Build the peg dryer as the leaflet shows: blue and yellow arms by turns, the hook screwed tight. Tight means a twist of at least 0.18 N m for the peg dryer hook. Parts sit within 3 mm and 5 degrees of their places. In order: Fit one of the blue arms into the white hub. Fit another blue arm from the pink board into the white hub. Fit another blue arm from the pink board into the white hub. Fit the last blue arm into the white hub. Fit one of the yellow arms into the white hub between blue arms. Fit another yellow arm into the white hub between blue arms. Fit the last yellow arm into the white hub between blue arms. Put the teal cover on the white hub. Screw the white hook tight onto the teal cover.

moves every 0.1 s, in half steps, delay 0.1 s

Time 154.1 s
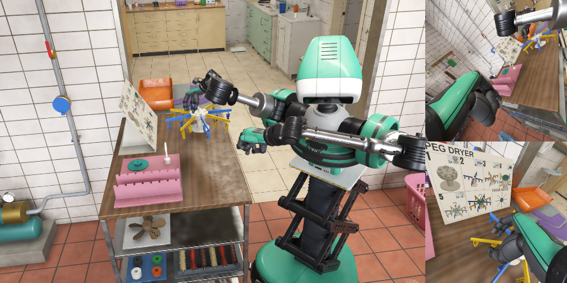C529 R463679652478595479429499570033t515523624i524571625m506571625r490540566l478539560e507622563 L528646498475594524569535436000t521456580i517452624m506456574r490460566l478461560e635622452

R455496372498512501500t500496501i500503500m500504500
R456492374498514501500i500502500e558564392
R453494376498514501500t501496500i500503500m500503500e549606403
R448498380499512498500e540632425
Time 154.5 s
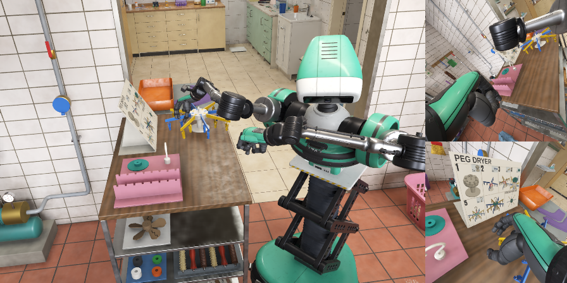C529 R454678626476595481436499576041t514519625i524574625m506575625r490540566l478539560e519635540 L528646498475594524569535436000t521456580i517452624m506456574r490460566l478461560e635622452

R439502391499512498500i500503500m500502500e527632456
R428504406499514498500t500499500e511616485
R415508426500514497500i500501500e489598513
R402512442500514497500e468584538
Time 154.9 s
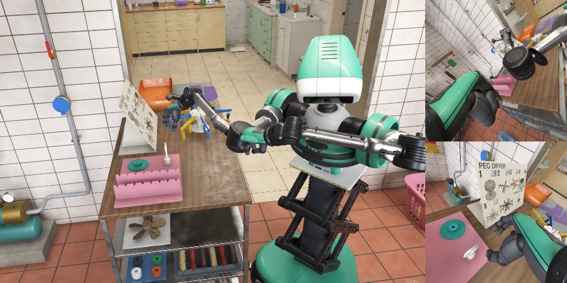C529 R441678606476596484443500582046t515517624i524577625m507577625r490540566l478539560e522659535 L528647498475594524569535436000t521456580i517452624m506456574r490460566l478461560e635622452

R396516454502514496500e454570555
R396520461502514496500e450544561
R405528467500514497500e455518554
R418536475500510500500e464500543
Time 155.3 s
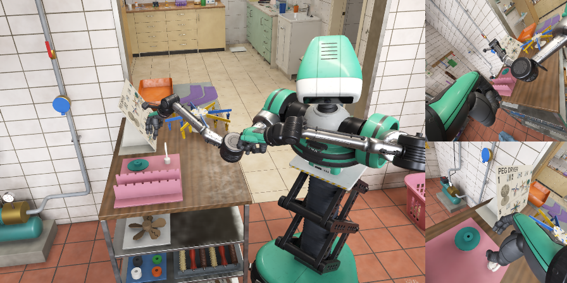C529 R421682596478597488452500588046t515517624i524577625m507577625r490540566l478539560e513669546 L528647498475594524569535436000t521456580i517452624m506456574r490460566l478461560e636622452

R436552487500506500500
R453568497500504500500
R467574502
R476572505
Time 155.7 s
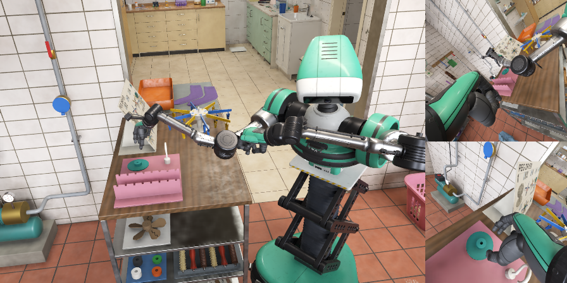C529 R409694593479597490456500590046t515517624i524577625m507577625r490540566l478539560e509672552 L528647498475594524569535436000t521456580i517452624m506456574r490460566l478461560e636622452

R484558504
R491540504
R494522502
R498508501
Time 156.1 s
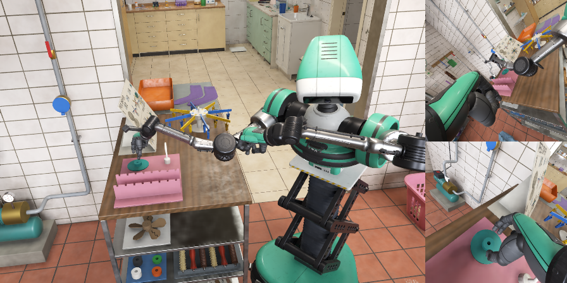C529 R406705594479597490456500590046t515517624i524577625m507577625r490540566l478539560e508675555 L528647498475594524569535436000t521456580i517452624m506456574r490460566l478461560e635622452

hold
hold
hold
R501524504
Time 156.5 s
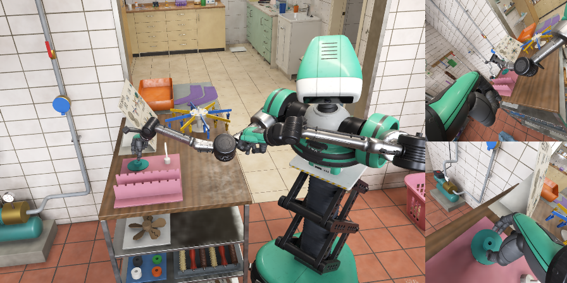C529 R405705594479597490456500590046t515517624i524577625m507577625r490540566l478539560e508675555 L528647498475594524569535436000t521456580i517452624m506456574r490460566l478461560e635622452

R500548507
R499556506
R500542503
R500524500
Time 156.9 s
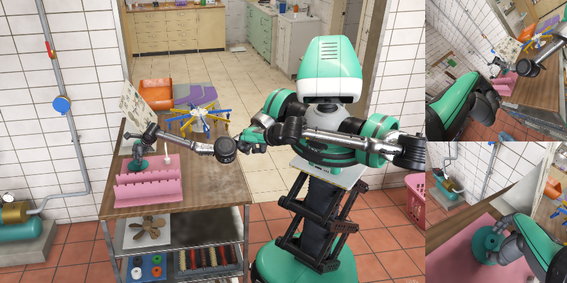C529 R405715595479597490456500590046t515517624i524577625m507577625r490540566l478539560e509680557 L528647498475594524569535436000t521456580i517452624m506456574r490460566l478461560e635622452

hold
hold
Rt500503500i500497500m500498500
Rt500505500i500495500m500496500
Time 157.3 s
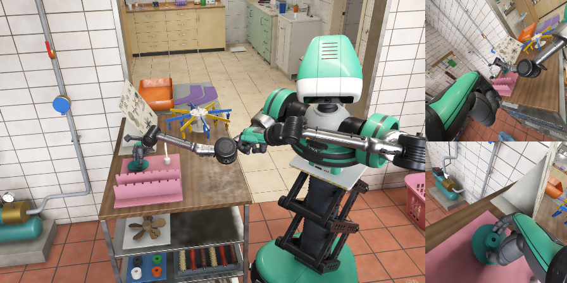C529 R405716595478597490456500590045t515517624i524577625m507577625r490540566l478539560e509680557 L528647498475594524569535436000t521456580i517452624m506456574r490460566l478461560e635622452

Ri500495500
Rt500504500i500495500m500496500
Rt500504500i500495500m500496501
Ri500495500m500496501
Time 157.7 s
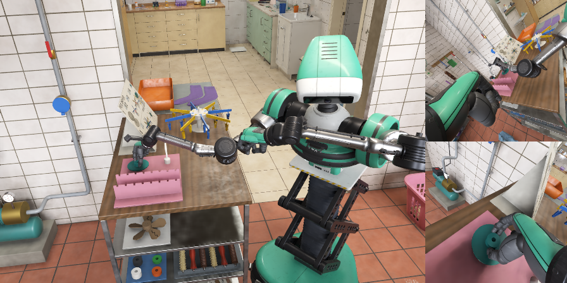C529 R405716595478597490456500590035t515522624i524571626m507573625r490540566l478539560e509680557 L528647498475594524569535436000t521456580i517452624m506456574r490460566l478461560e635622452

Rt500504500i500499500m500496500
Rt500504500m499495500
Rt500499500m499495500
Rm500495500
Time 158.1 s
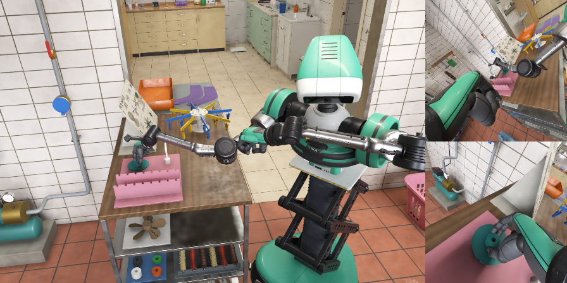C529 R405716595478597490456499590031t515523624i524570626m506569626r490540566l478539560e509680557 L528647498475594524569535436000t521456580i517452624m506456574r490460566l478461560e635622452

Rt500504499i499496499m500499499
Rt500509499i499494499m500498499r500500498l501501498
Rt501513497i499493498m499496498r500500497
Rl501501497
Rm500495499r500500497
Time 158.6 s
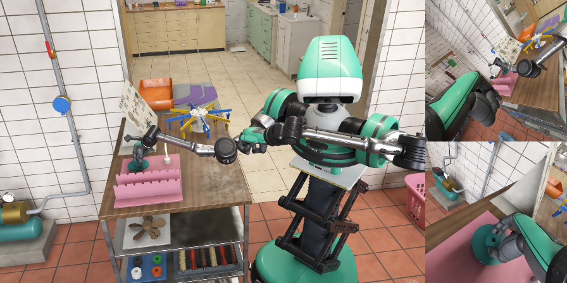C529 R405716595478597490456500590028t515526624i523569625m506568624r490540564l479540557e509680557 L528647498475594524569535436000t521456580i517452624m506456574r490460566l478461560e635622452

Rt501508498m500496499r500500497l500500498
Rt501510498l500500498
Ri499493499m500496499r500500497l500500498
R500496500t500508499i500494500m500497500l500501498
R500490500t500509498i500494499r500501497l500501498
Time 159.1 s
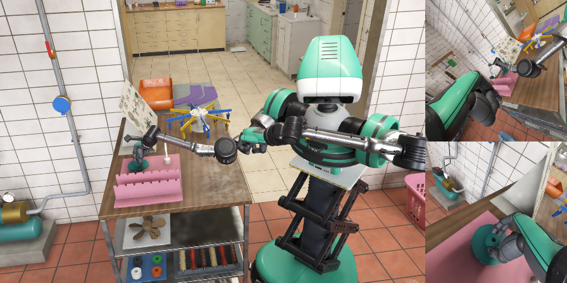C529 R405716595479597490456500590028t515525624i524569626m506568625r490540560l479540554e509680557 L528647498475594524569535436000t521456580i517452624m506456574r490460566l478461560e635622452

R500472500t500508499r500501497l500501498
R503450500l500501498
R504426499t502508499i499495499r500501498e492464486
R504406499t502508498m500498499
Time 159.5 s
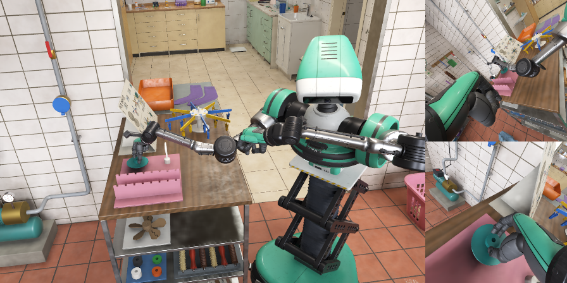C529 R406707595478597490456500590028t514525625i524568625m506568625r490541557l478542552e509676555 L528647498475594524569535436000t521456580i517452624m506456574r490460566l478461560e635622452

R506394498
R510390500
R522402504500498500500
R540420511500494500500
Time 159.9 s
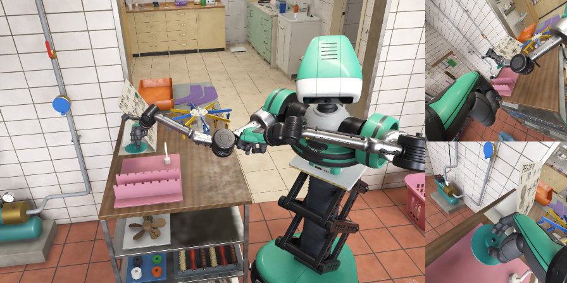C529 R408686595478597490456500590028t515525624i524569626m506568625r490542556l478542552e507667553 L528647498475594524569535436000t521456580i517452624m506456574r490460566l478461560e635622452

R562442517500490500500
R584464524500486500500t502510498i499494498m500497499r499501499e535502456
R601480531500484500500t502511498i499493498m500496499e540512456
R610490534499484498500l500500499e536538474
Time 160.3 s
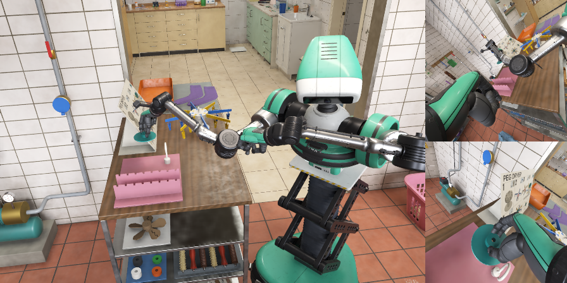C529 R423677599479597487448500585028t515525624i524569625m506568625r490542556l478542551e513667545 L528647498475594524569535436000t521456580i517452624m506456574r490460566l478461560e635622452

R609494542500482497500e522560499
R602498550500482497500e511552509
R589498566499482498500
R575498584499482498500
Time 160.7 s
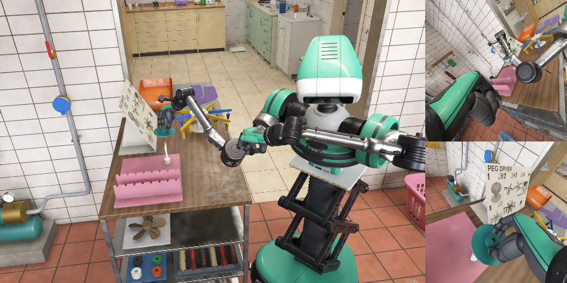C529 R444677609481597485438500578028t515526624i524569625m506568625r490543556l478542551e516676545 L528647498475594524569535436000t521456580i517452624m506456574r490460566l478461560e635622452

R562500603502480499500
R549502617502480499500
R543504625500482497500e439468576
R539504627499482498500e437456584
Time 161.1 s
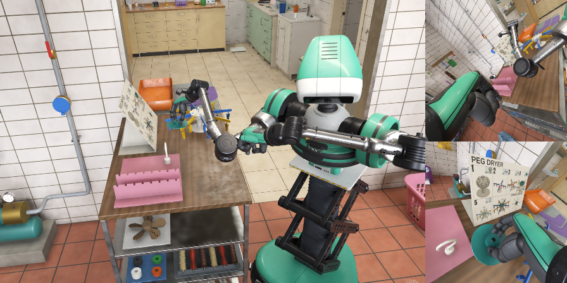C529 R455677631484597483428500569028t515526624i524569625m506568625r490543556l478542551e506672557 L528647498475594524569535436000t521456580i517452624m506456574r490460566l478461560e635622452

R539502627500482500500
R542502627500482500500
R541502626502482499500
R541504626502482499500
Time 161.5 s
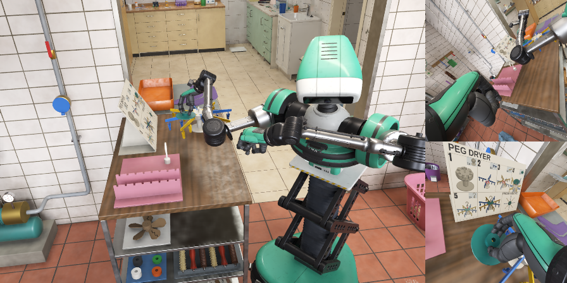C529 R463678656486597480419501559028t515526624i524569625m506568625r490543556l478542551e496665578 L528647498475594524569535436000t521456580i517452624m506456574r490460566l478461560e635622452

R541504623501482502500
R539504617501484502500
R534508606501488502500
R530512589500492500500
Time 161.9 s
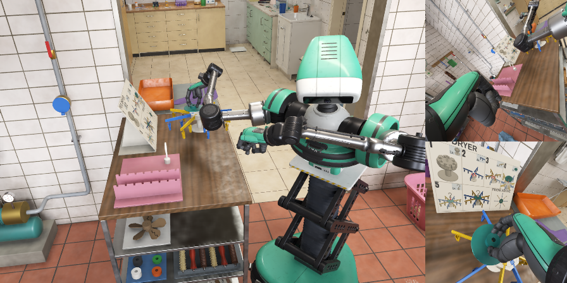C529 R471679680488597479413501549028t515526624i524569625m506568625r490543556l478542551e495660603 L528647498475594524569535436000t521456580i517452624m506456574r490460566l478461560e635622452

R523514570500494500500
R517512547
R510508527
R504504512t501510498i499494499m500498500
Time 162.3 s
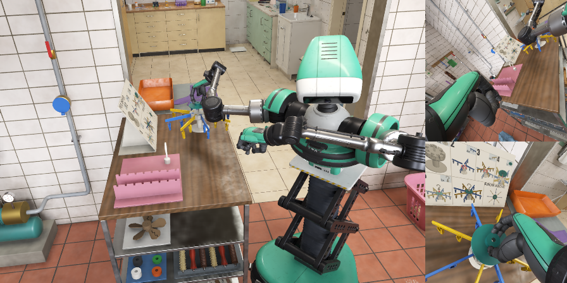C529 R475682691489597478412501547028t515526624i524569625m506568625r490543556l478542551e497658614 L528647498475594524569535436000t521456580i517452624m506456574r490460566l478461560e635622452

R501502504t501508498i499495499m500499500
hold
Ri499494499m500498499
Rl501500501
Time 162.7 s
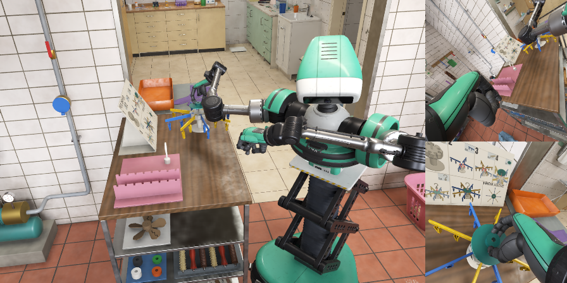C529 R475682692489597478412500547028t515526624i524569625m506568625r490543556l478542551e497658614 L528647498475594524569535436000t521456580i517452624m506456574r490460566l478461560e635622452

hold
hold
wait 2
R498500501
hold
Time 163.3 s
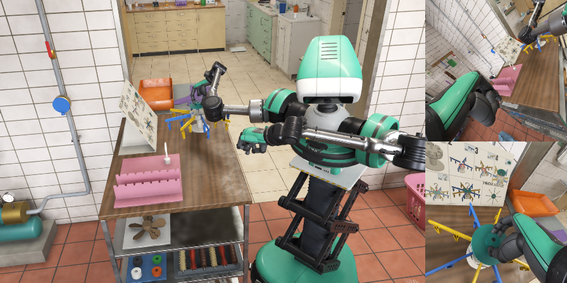C529 R474682692489597478412500547028t515526624i524569626m506568625r490543556l478542551e497658614 L528647498475594524569535436000t521456580i517452624m506456574r490460566l478461560e635622452

R500500500
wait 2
R503504500504500502500
R504510502507500503500
R502510503
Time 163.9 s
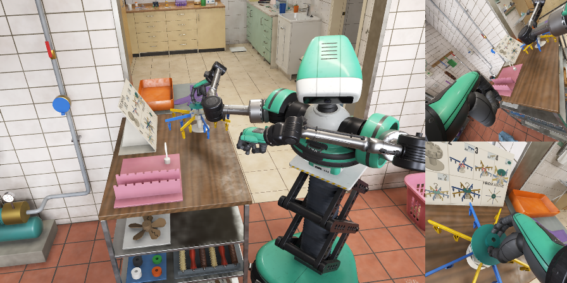C529 R475683692488597480412499547028t515526624i524569626m506568625r490543556l478542551e497658613 L528647498475594524569535436000t521456580i517452624m506456574r490460566l478461560e635622452

R501508502
R501510502501500502500
R500514500
R500520500
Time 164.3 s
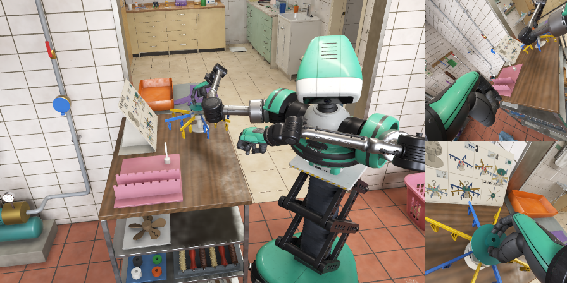C529 R475685692487597482412497547028t515526624i524569626m506568625r490543556l478542551e497659612 L528647498475594524569535436000t521456580i517452624m506456574r490460566l478461560e635622452

R500526500
R500528500
R500524500
R502518499
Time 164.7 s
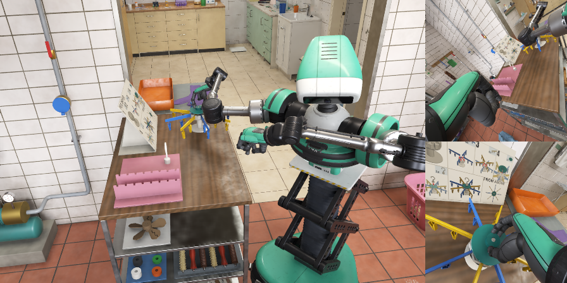C529 R475691692487597482412497547028t515526624i524569626m506568625r490543556l478542551e496660611 L528647498475594524569535436000t521456580i517452624m506456574r490460566l478461560e635622452

R503512500
hold
hold
Rt501508498i499493498
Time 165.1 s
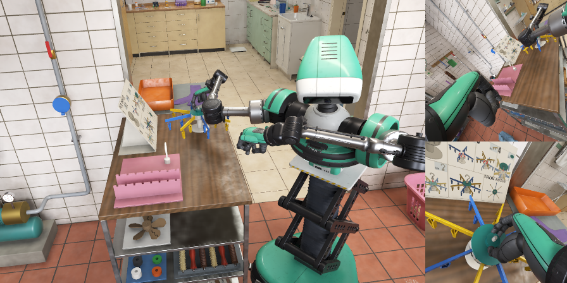C529 R475693692487597482412497547028t515526624i524569625m506568625r490543556l478542551e496660611 L528647498475594524569535436000t521456580i517452624m506456574r490460566l478461560e635622452

Rt501507499
Rt501508498
Rt501504499i499497499m500499499
Rt500501500i500500501m500500501
Rt500499500i500501500m500501500
Rt500498500i500502500m500502500
Rt500498500i500502500m500503500
Rt500497500i500503500m500504500
Rt500494500i500506500m500508500r500500503l500498502
Ri500504499m500509500r500499504l500499503
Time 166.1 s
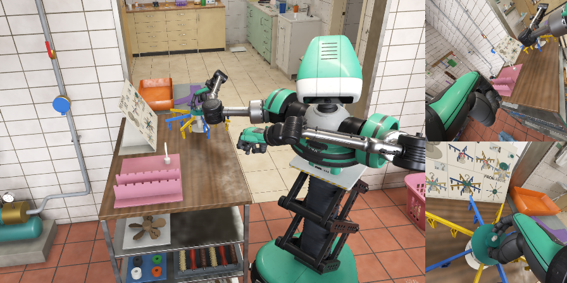C529 R475693692487597482412497547037t515521624i524574626m506573625r490543556l478541552e496660611 L528647498475594524569535436000t521456580i517452624m506456574r490460566l478461560e635622452

Rr500498507l501498506
Rm500504501
Rr500501504l500500503
R500496500r500500502l500500502
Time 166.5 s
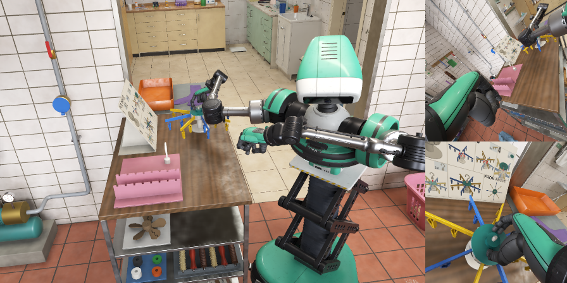C529 R475693692487597482412497547045t515518624i524576625m506579625r490541563l479540557e496660611 L528647498475594524569535436000t521456580i517452624m506456574r490460566l478461560e635622452

R500488500r500500502
R500476500m500498500r500499502
R498464494t500501500m500499499l501499501
R494454485500498500500t500506499i500498500m500497499r500499500l501500500
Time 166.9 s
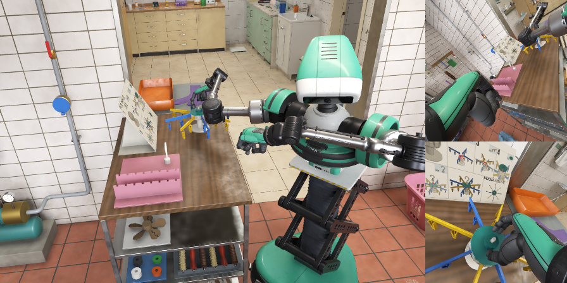C529 R475689692487598482412497547045t515518624i524576625m506578625r490541565l478539559e496659612 L528647498475594524569535436000t521456580i517452624m506456574r490460566l478461560e635622452

R487456465500496500500t500501500i500499500m500498500r500500501l500500501
R477464440502494499500t500502500m500499500
R467478416502492499500t500505500i499498500m500497500r500500498l500500499
R459490394502490496500t500500501i500498500m500496500r501500500l501500500
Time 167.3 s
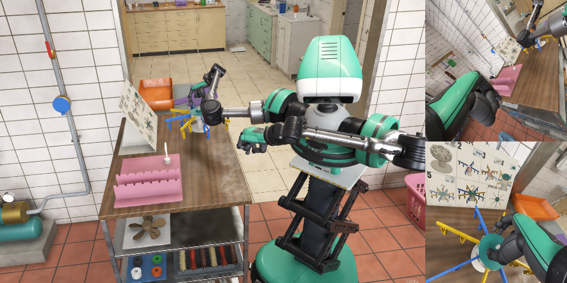C529 R471681681488598483410497544040t515521624i524575625m506576625r490541566l478539559e495660603 L528647498475594524569535436000t521456580i517452624m506456574r490460566l478461560e635622452

R454500381502488496500t500502500i500499500m500498500
R452504375500488497500t500499500m500499500r500500501e504516392
R452504375502488499500
R453502376502488499500t500504499i500499500m500498499r499500499l500500499
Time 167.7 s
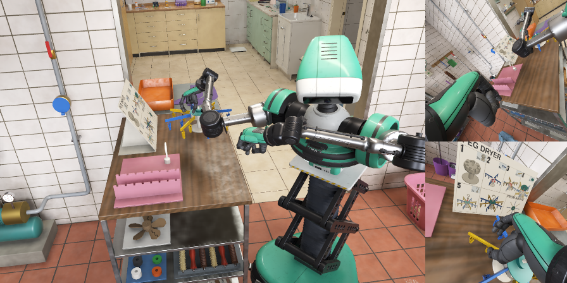C529 R461682656492598484407498537036t515522624i524573625m506574625r490540566l479539559e495664581 L528647498475594524569535436000t521456580i517452624m506456574r490460566l478461560e635622452

R453502376502488496500t500501500m500498500r500500501l500500501
R453504376502488496500t500503501i500496501m500496501l500500501
R453504376502488499500t500502501m500497501r500500501l500500501
R453504376502488499500t500503500i500496500m500496500
